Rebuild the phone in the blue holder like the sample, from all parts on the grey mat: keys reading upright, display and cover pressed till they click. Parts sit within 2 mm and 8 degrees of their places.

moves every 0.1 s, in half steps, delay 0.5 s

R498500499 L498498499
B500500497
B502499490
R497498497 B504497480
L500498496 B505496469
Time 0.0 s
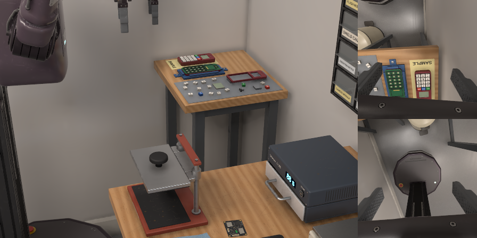C529 R458643650500600500515500401110e434564573 L474675757500600500485500599110e431568701

B507494459
B509493451
B510492444
R499500497 B510491437
B511491431
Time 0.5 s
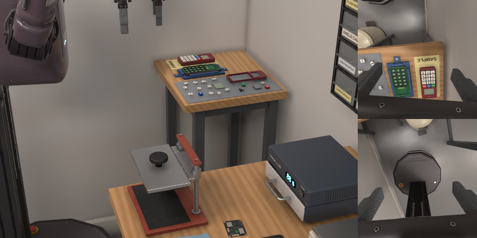C529 R459643646500600500510500401110e433564571 L480675753500600500490500599110e434568699

B512490427
B513489424
B513489421
B513489420
B513489422
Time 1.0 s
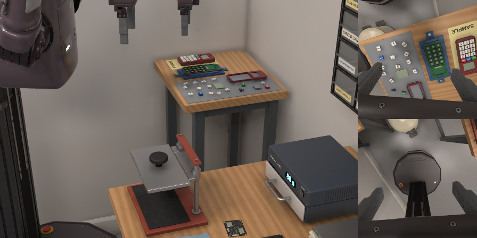C529 R463643626500600500489500401110e422564559 L506675726500600500511500599110e448568684

B512489424
B512490427
B511490432
B510491439
B509493446
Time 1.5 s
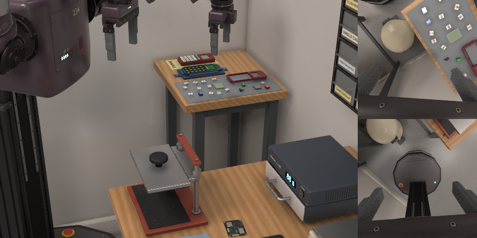C529 R461643597500600500460500408110e403564546 L531675680500600500540500592110e464568658

B508494453
B506495462
B505496472
B503498482
B502499492
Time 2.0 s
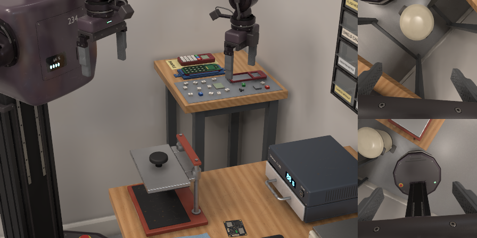C529 R452643573500600500438500421110e382564539 L541675636500600500562500579110e471568631

hold
hold
hold
hold
hold
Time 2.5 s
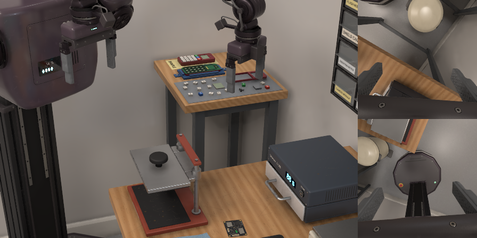C529 R447643564500600500430500429110e371564538 L542675616500600500570500571110e471568617

R497496501 L498496499
R497484501e502486501 L497484501e503488499
R497470501e503470499 L497468501e503472499
R496466500e503464497 L497462501e504464500
R496472500e505470498 L497472501e505472498
L497486501
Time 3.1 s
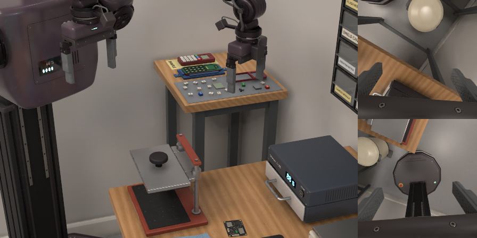C529 R447643564500600500430500429110e371564538 L543675616500600500570500571110e472568616

hold
hold
hold
L496498500
L495498507500504500460
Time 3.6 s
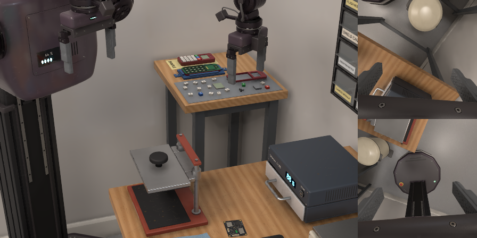C529 R447637564500600500430500429110e371557537 L543668616500600500570500571110e472561616

L492500538500528500460
L489502575501558498460
L484504605500580500500
L481506623500592500460
L481508628500598500460
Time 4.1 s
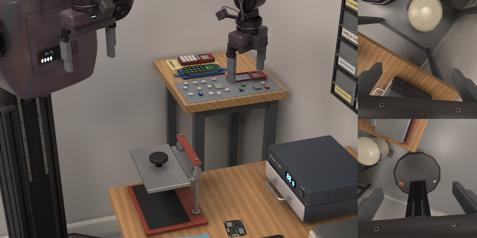C529 R447636564500600500430500429110e371557537 L542668616500600500571500571110e471561616

L481508628500598500460
L481508628501598498460e556518517
L481510628503600499460e562520528
L479512627503600499473
L480512625502598501500
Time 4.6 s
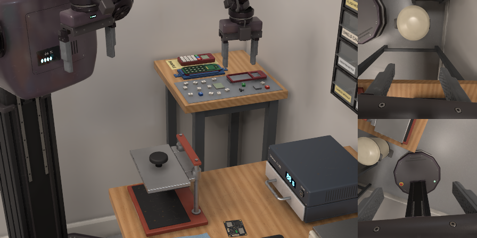C529 R447636564500600500430500429110e371557537 L539670645500600500600500504070e476564615

L482512620500592500500
L483510607500584500500
L485508584501566498500
L489504558503546499500
L492500527503524499500
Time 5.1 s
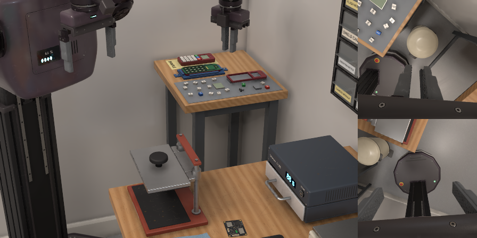C529 R447636564500600500430500429110e371557537 L535673676500600500570500428018e490568621

L495498507500508500500
hold
hold
hold
hold
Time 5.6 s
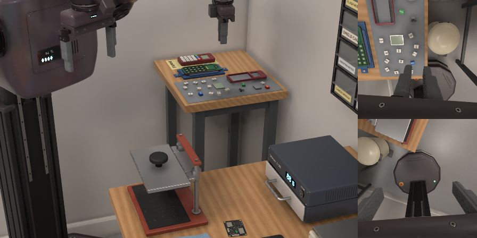C529 R447636564500600500430500429110e371557537 L532675700500600500515500401018e505576634

hold
L496496499
hold
hold
hold
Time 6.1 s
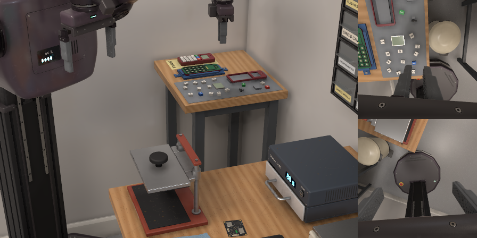C529 R447636564500600500430500429110e371557537 L532675700500600500514500401018e505576635

L483528500501494498503
L470560499501488498500
L462580498500486500500e524526511
L460590498500484500500
L458596497500482500500
L458596497500482500500
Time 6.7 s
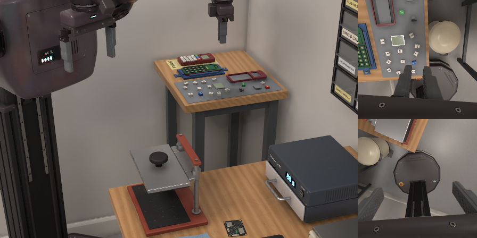C529 R447636564500600500430500429110e371557537 L531676700500600500515500401018e505576635

L462590498500484500500
L467580498501486498500
L473562498501490498500
L479542498500494500500
L490520498500496500500
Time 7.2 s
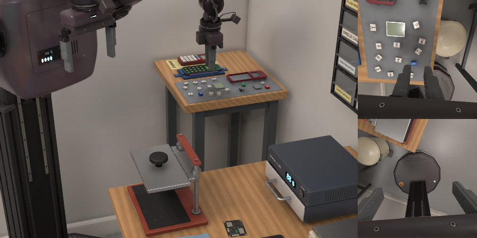C529 R447636564500600500430500429110e371557537 L520703699500600500531500405021e514587641

hold
L498498499
hold
hold
L499506502500504500500
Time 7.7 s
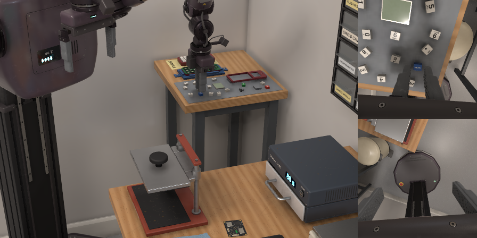C529 R447636564500600500430500429110e371557537 L515718699500600500539500408021e519594647

L500512500500506500500
L498512499
L498508499
hold
L497500501
L497500501500500500489
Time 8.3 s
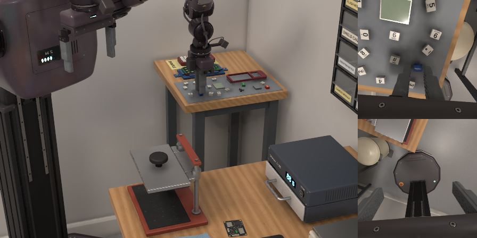C529 R447636564500600500430500429110e371557537 L515719699500600500538500407021e519595648

hold
hold
hold
hold
hold
hold
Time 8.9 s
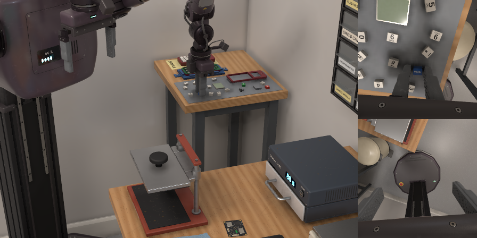C529 R447636564500600500430500429110e371557537 L515721699500600500537500407021e520597649

L498498499500500500496
L498498499500500500504
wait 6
L497486501
L498474506501500498500
L499474532501502498500
L501482565500504500500
L504486591500504500500
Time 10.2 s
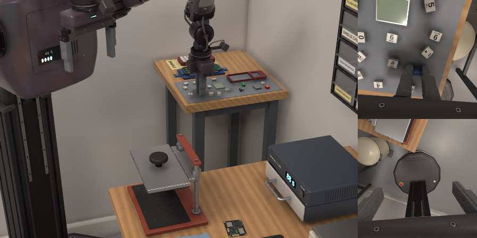C529 R447636564500600500430500429110e371557537 L515721698500600500537500407014e520597648

L504484607500504500500
L502484612500506500500
L503488610501506498500
L504494602501504498500
L504498591500504500500
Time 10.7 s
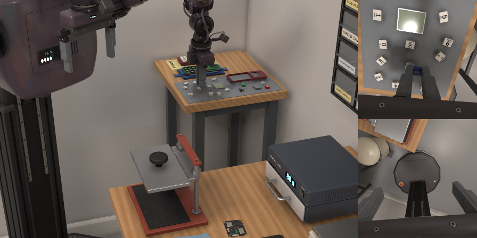C529 R447636564500600500430500429110e371557537 L516716711500600500535500406014e520597655

L502500574502504501500
L500502551
L499500525501502498500
hold
hold
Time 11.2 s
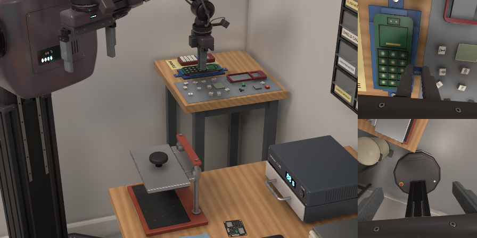C529 R447636564500600500430500429110e371557537 L517714737500600500531500405014e519604673

hold
L498508499
L500516500
L500514500
L498508499500500500510
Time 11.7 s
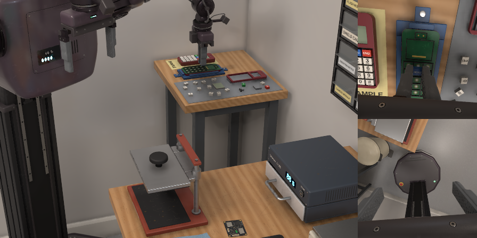C529 R447636564500600500430500429110e371557537 L518714747500600500529500404014e516608682

L496502499500500500507
hold
hold
hold
hold
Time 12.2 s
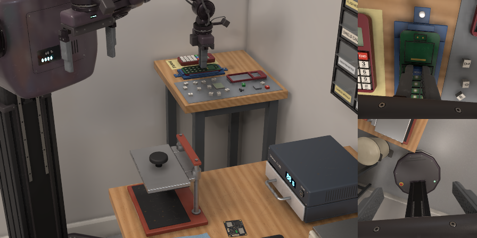C529 R447636564500600500430500429110e371557537 L518717747500600500529500404014e516609683

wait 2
L498490499
L498484495500502500497
L502486467500510500500
L505492436500520500500
L509496409500530500500e519472428
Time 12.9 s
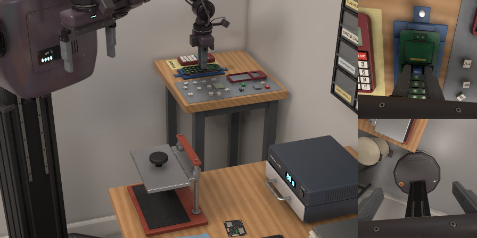C529 R447636564500600500430500429110e371557537 L518718747500600500529500404021e516609683

L511498393500534500500
L510502388500536500500
L509508392500536500500
L511510399500532500500
L509510409500530500500
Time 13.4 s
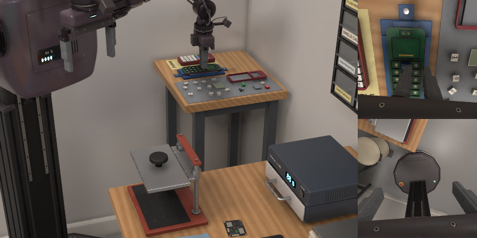C529 R447636564500600500430500429110e371557537 L519715740500600500521500402018e518606676

L506508427500524500500
L504504450498516499500
L501500475
hold
L498500499500500500500
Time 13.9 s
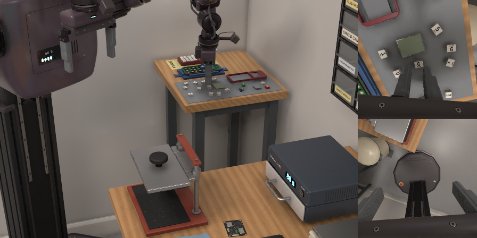C529 R447636564500600500430500429110e371557537 L522717710500600501489501401018e521600652

hold
hold
L497504501500502500500
L499512502
L499512502
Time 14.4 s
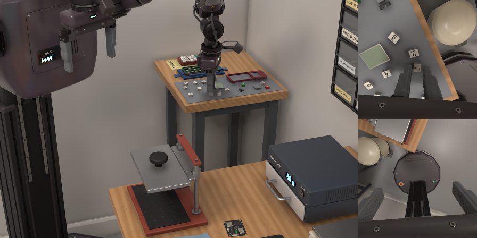C529 R447636564500600500430500429110e371557537 L524718699500600500476500403018e520599643

L497508501
hold
L498500499
L498500499500500500491
hold
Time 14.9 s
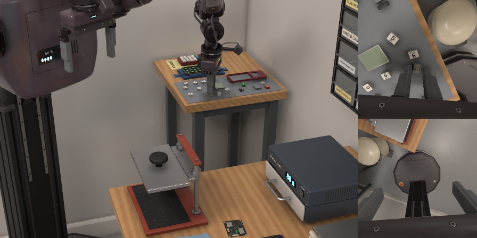C529 R447636564500600500430500429110e371557537 L524720699500600500475500403018e521601643

hold
hold
hold
hold
hold
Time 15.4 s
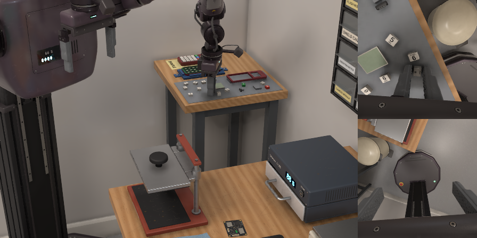C529 R447636564500600500430500429110e371557537 L524721699500600500475500403018e521601644

hold
L498486499
L496474505500504500500
L483474532500520500500
L469482563500538500500
L457484591500554500500
L451484606498564499500
L450486609498568499500
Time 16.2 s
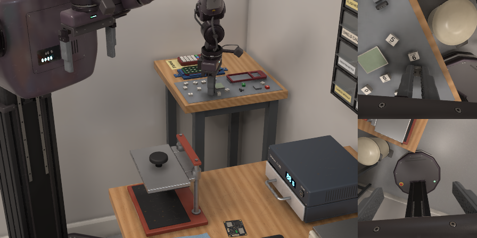C529 R447636564500600500430500429110e371557537 L524720699500600500475500403011e521601643

L448488609500568500500
L451494601501562498500
L456500592501556498500
L464502572502546501500
L475500548502532501500
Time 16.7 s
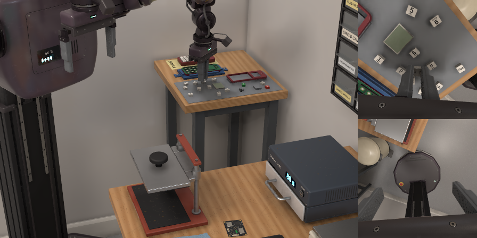C529 R447636564500600500430500429110e371557537 L516715717500600500440500420011e523607655

L487500523500516500500
hold
L498498499
L498498499501500498500
hold
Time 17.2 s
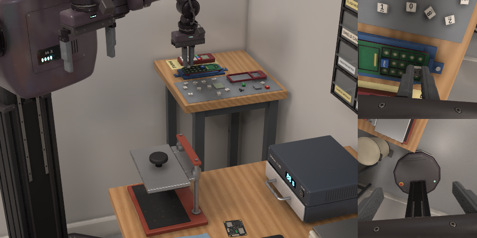C529 R447636564500600500430500429110e371557537 L504714743500600500407500464011e520617677

L497498501500500500500
hold
L498500499
L498508499
L498516499
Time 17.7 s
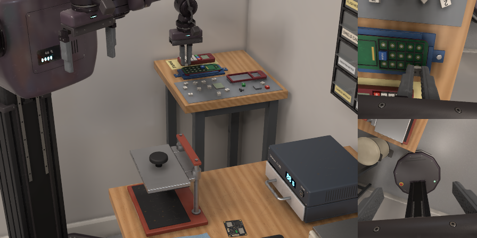C529 R447636564500600500430500429110e371557537 L503714746500600500404500471011e518618680

L496514499
L497508501500500500506
hold
hold
hold
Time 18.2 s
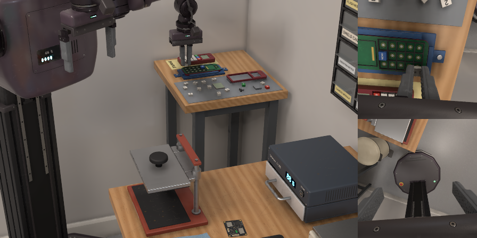C529 R447636564500600500430500429110e371557537 L503716746500600500404500471011e518618681

hold
hold
L498490499
L499484497500496500500
L505486487500474500500
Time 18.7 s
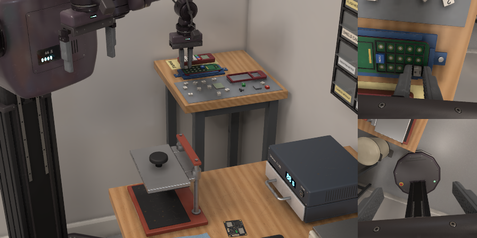C529 R447636564500600500430500429110e371557537 L503718746500600500404500471017e518618681

L512492475500448500500
L520494465501428498500
L525494458501416498500e507464466
L524496454500412500500e505462465
L524498454500412500500
L525502456500412500500
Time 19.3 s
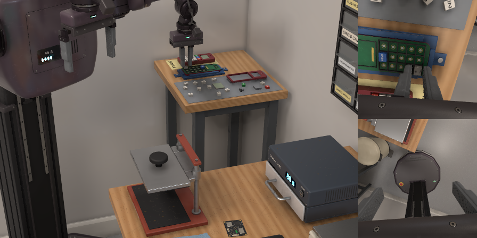C529 R447636564500600500430500429110e371557537 L504716745500600500407500463017e519617680

L525506456500412500500
L522508459500418500500
L521510463500426500500
L516510470498440499500
L510508480500458500500
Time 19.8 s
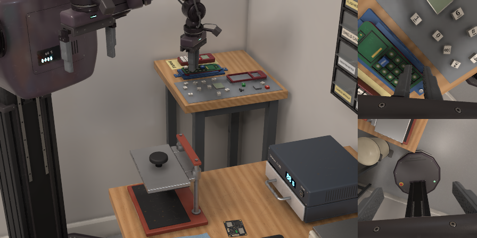C529 R447636564500600500430500429110e371557537 L510715734500600500459500409017e521609670

L504504491500478500500
hold
hold
hold
L496506499501498498500
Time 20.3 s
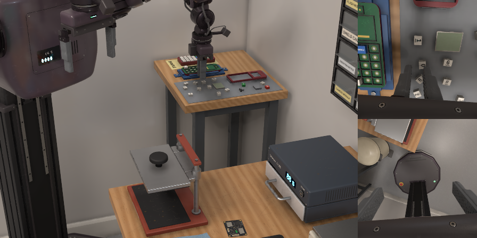C529 R447636564500600500430500429110e371557537 L517718723500600500530500405017e520601665

L496512499501496498500
L497512501500496500500
L499508502
hold
L496500499
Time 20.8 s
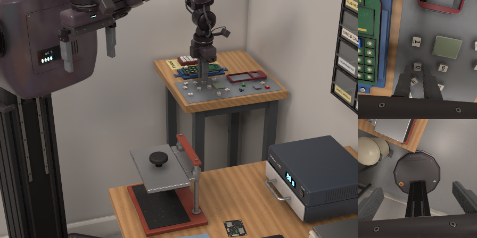C529 R447636564500600500430500429110e371557537 L518719722500600500540500408017e520601665

L496500499500500500491
hold
hold
hold
hold
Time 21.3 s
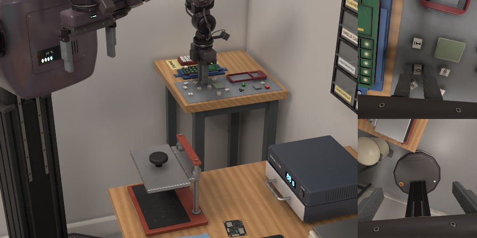C529 R447636564500600500430500429110e371557537 L518721722500600500541500409017e520602666

hold
L498486499
L497474503500496500500
L489472513500472500500
L479476526500444500500
L471478538500422500500
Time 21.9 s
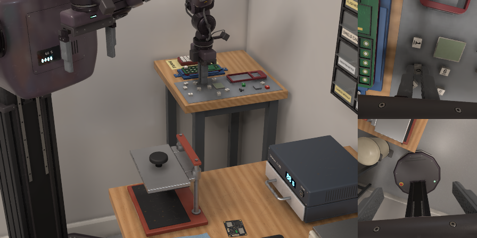C529 R447636564500600500430500429110e371557537 L518721722500600500541500409011e520602666

L468480545500410500500
L468488545501406498500
L468496545501406498500
L469500542500410500500
L471502538500418500500
